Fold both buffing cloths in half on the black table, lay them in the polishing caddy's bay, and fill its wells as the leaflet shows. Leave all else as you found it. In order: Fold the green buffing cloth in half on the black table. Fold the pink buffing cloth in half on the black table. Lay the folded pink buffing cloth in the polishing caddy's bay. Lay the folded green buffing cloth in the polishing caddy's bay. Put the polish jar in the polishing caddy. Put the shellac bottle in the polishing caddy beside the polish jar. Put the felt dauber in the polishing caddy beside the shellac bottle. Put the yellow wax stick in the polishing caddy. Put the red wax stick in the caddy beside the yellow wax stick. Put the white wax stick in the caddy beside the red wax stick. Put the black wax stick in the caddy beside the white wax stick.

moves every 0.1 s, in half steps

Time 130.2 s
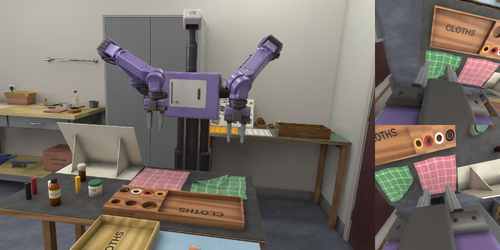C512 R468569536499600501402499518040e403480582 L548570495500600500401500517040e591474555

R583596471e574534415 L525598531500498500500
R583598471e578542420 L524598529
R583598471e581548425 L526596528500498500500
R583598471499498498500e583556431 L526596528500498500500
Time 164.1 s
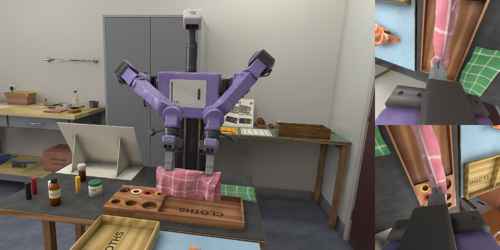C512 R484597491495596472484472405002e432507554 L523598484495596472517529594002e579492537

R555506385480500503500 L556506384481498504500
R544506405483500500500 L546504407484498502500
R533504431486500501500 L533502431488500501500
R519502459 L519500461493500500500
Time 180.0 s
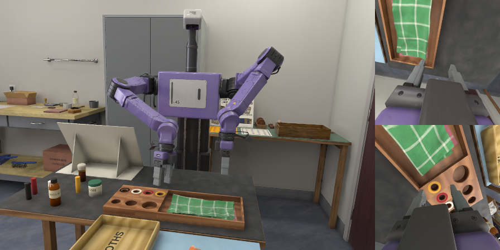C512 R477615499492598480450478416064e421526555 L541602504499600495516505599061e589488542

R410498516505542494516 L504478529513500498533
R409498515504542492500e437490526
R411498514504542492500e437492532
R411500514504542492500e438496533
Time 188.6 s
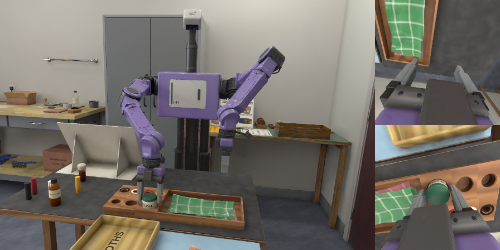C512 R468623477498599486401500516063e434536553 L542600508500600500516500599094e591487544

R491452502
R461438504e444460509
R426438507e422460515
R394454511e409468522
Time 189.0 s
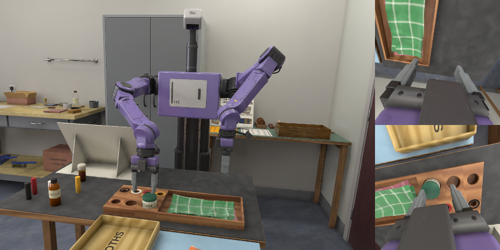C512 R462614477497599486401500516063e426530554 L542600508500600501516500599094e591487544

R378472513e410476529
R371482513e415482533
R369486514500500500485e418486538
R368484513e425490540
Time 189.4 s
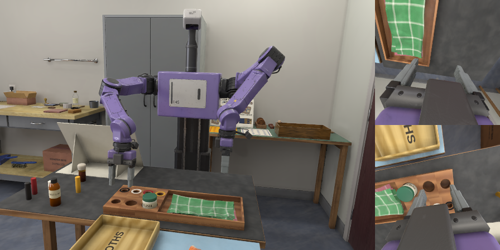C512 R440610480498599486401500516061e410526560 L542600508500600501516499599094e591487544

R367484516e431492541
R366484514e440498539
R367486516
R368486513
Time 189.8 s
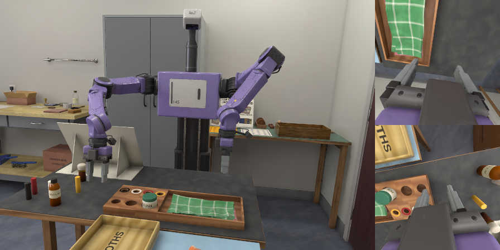C512 R414607483498599486401500516048e399525567 L542600508500600501516500599094e591487544

R368486513
R368486513e467504529
R369484514e470510527
R373486514
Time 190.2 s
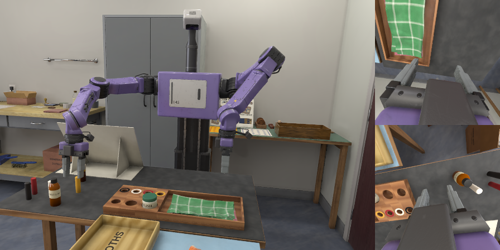C512 R391604485498599486401500516048e392526573 L542600508500600500516500599094e591487544

R382486512
R406488510
R430492507
R461496504500500500500
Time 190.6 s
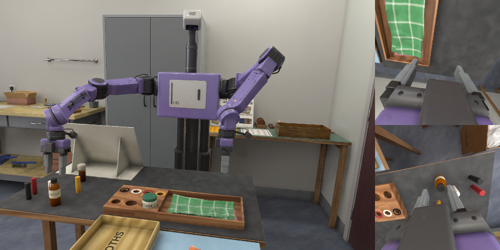C512 R375602487498599486401500516048e391527575 L542600508500600500516500599094e591487544

hold
hold
hold
R497522500
R496542498
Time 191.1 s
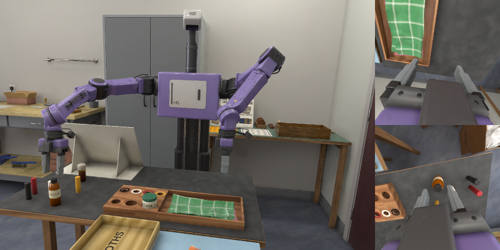C512 R374603487498599486401500516048e391527574 L542600508500600500516500599094e591487544

R496556498
R497550500
R497532500
hold
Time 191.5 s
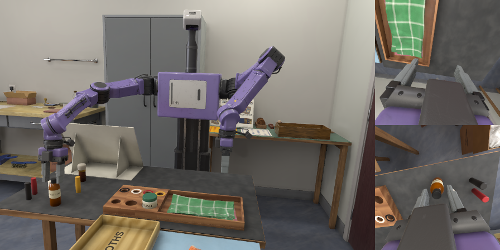C512 R373612487498599486401500516048e394532572 L542600508500600501516499599094e591487544

hold
hold
R502500499500500500460
R500500500500500500460
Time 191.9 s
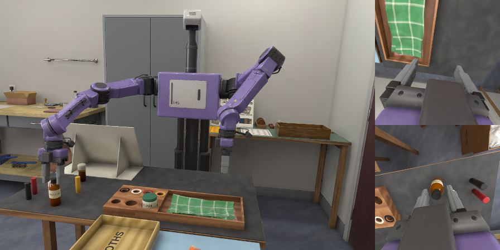C512 R373612487498599486401500516034e394532572 L542600508500600500516500599094e591487544

R500500500500500500466
hold
hold
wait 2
R501476502
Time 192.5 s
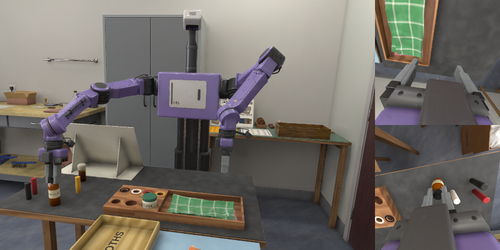C512 R373612487498599486401500516022e394532572 L542600508500600500516500599094e591487544

R507452500
R535432497e480462517
R564428495e482464516
R596442492
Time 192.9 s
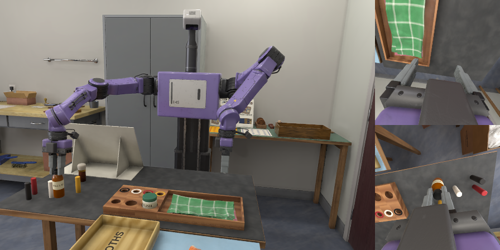C512 R380601486498599486401500516022e391527574 L541600508500600500516500599094e591487544

R614460490
R626474489
R629480490
R627484491e523484478
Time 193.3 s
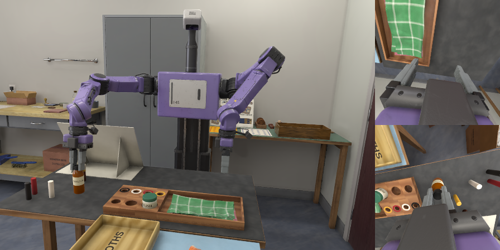C512 R401596484498599486401500516022e392521573 L542600508500600501516499599094e591487544

R630488491e530490473
R630496491e538492467
R631500488e546492464
R629504490e552496459
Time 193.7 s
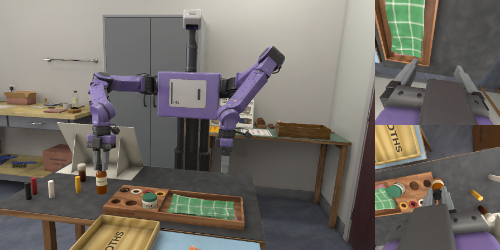C512 R424596482498599486401500516022e398519567 L542600508500600500516500599094e591487544

R629506490e556500461
R623508492e560500461
R611512493e560506463
R582520494
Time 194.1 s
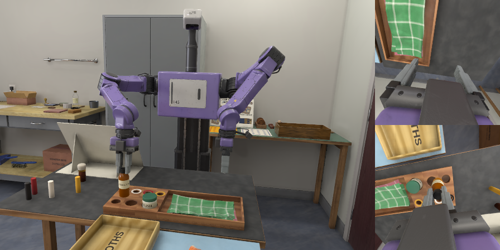C512 R445598480498599486401500516022e409519561 L542600508500600500516500599094e591487544

R552528496
R523522498
R509512498
hold
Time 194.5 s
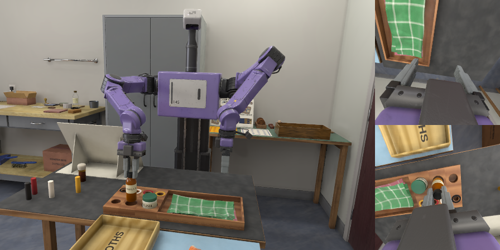C512 R449601480498599486401500516022e413521558 L542600508500600501516499599094e591487544

hold
hold
R501518502
R501536502
R501548502
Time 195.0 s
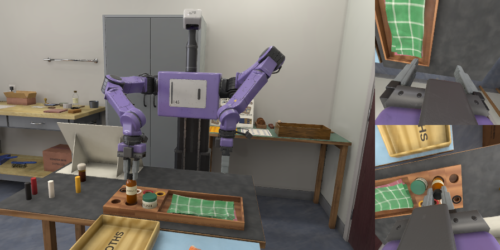C512 R450604480498599486401500516022e414523558 L542600508500600500516500599094e591487544

R500544500
R500530500
hold
hold
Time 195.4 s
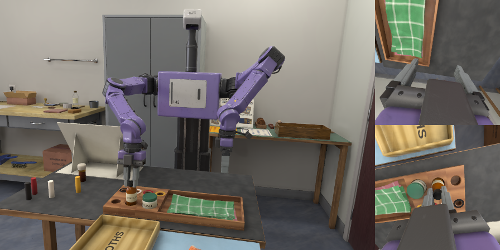C512 R450610480498599486401500516022e415526557 L542600508500600501516500599094e591487544

hold
hold
R500500500501500502510
R500494500
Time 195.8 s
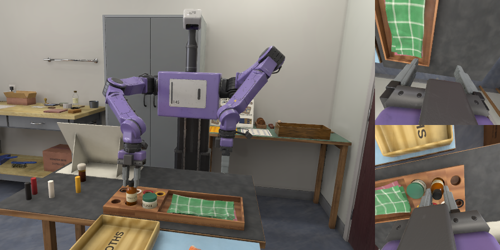C512 R450610480497599486401500516032e415526557 L542600508500600500516500599094e591487544

R500474503e492492503
R492452509500504500500
R467450529502514499500
R438462553503526498500
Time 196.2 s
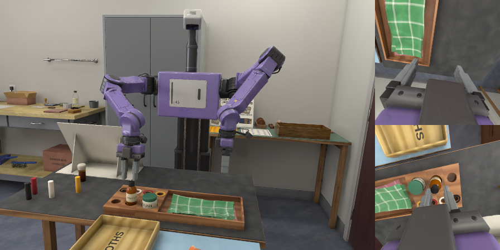C512 R448604481497599486402500519032e412522559 L542600508500600501516499599094e591487544

R414484576506536498500e415464553
R404500586506540498534e412476560
R400508591506542498500e412484570
R399512592506542498500
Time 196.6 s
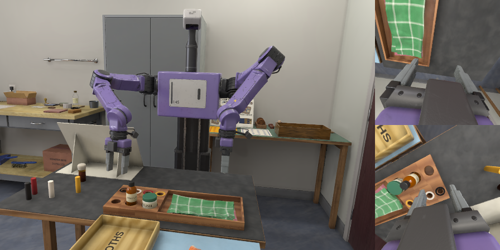C512 R430602497495599490410500543066e397517569 L542600508500600501516499599094e591487544

R400512591506542498500
R400512591508542497500
R399512592506542495500e432500590
R399512592505542496500e437506593
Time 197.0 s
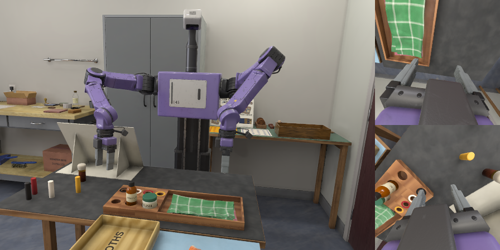C512 R415604511496600494421500562066e384515583 L542600508500600501516499599094e591487544

R399514592505542496500e444508596
R400512591505542496500e452510597
R400512591505542496500e457518604
R402512590505542496500
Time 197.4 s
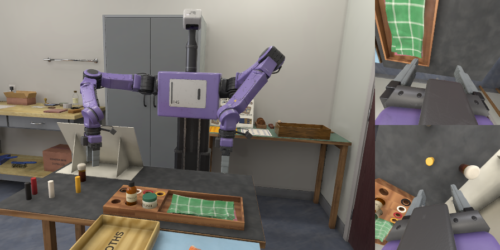C512 R395606529497600497442500582066e375517601 L542600508500600501516499599094e591487544

R406512584505540496500
R414510578504538495500
R430508564502530496500
R448506548502522499500
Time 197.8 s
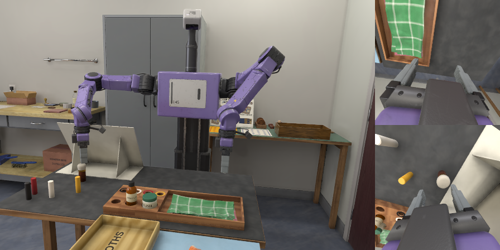C512 R381608542500600499461501592066e371521618 L542600508500600501516500599094e591487544

R470504527502512499500
hold
R497500502
R498500501501502502500
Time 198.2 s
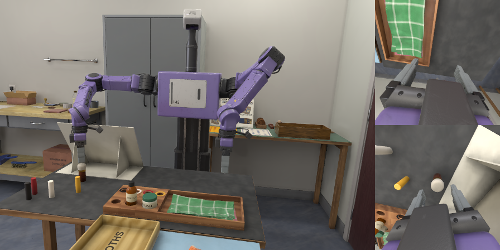C512 R378608544500600500464500593066e371522622 L542600508500600501516500599094e591487544

hold
hold
hold
R500516500
R499534498
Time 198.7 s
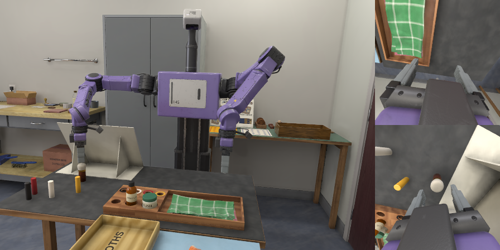C512 R378608544500600500465500594066e371522621 L542600508500600500516500599094e591487544

R499548498500498500500
R499550498
R500546500
R498536501
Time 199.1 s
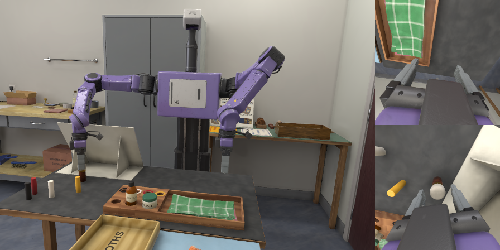C512 R378616544500600500465500593066e371522617 L542600508500600500516500599094e591487544

R501522502
hold
R500502500
hold
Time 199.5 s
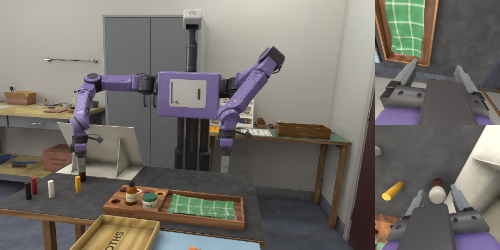C512 R378620544500600500464500593066e371522616 L542600508500600500516500599094e591487544

R500500500500500500460
R500500500500500500460
R500500500500500500460
R500500500500500500462
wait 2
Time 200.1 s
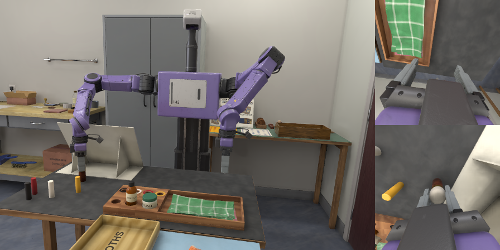C512 R378620544500600500464500593038e371522616 L542600508500600500516500599094e591487544

R502474499
R507450492
R527436470500498500500
R552440446500494500500e506480458
